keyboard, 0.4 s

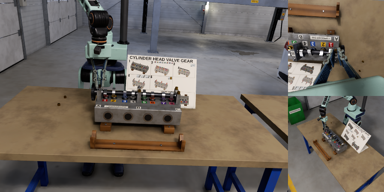R -180 373 996, 0 100 1, -94 0 -35, 12. Base. Camera 1387, 3 39 92, 100 -7 0

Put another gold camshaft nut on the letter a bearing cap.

> f8 x5
